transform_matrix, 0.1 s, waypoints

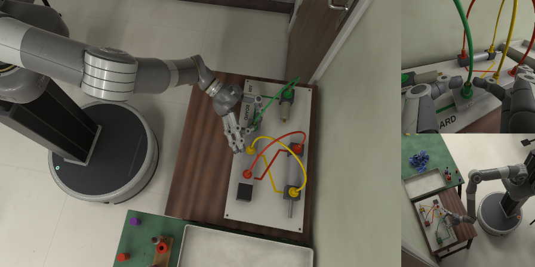R 786 53 93, 86 -38 -33, -40 -92 1, 19, tips 0 -23 158, 30 111 168, 0 19 160, -30 108 169. Camera 714 -340 1008, -11 33 -94, 97 23 -3
matrix: 0.312 -0.396 0.863 0.786 -0.121 -0.918 -0.378 0.053 0.942 0.013 -0.334 0.093; gripper: 0.019; thumb: 0.000 -0.023 0.158; index: 0.030 0.111 0.168; middle: 0.000 0.019 0.160; ring: -0.030 0.108 0.169

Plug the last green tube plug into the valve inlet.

matrix: 0.312 -0.396 0.863 0.786 -0.122 -0.918 -0.377 0.053 0.942 0.013 -0.335 0.093; gripper: 0.018; thumb: 0.000 -0.023 0.159; index: 0.030 0.121 0.160; middle: 0.000 0.019 0.161; ring: -0.030 0.123 0.158
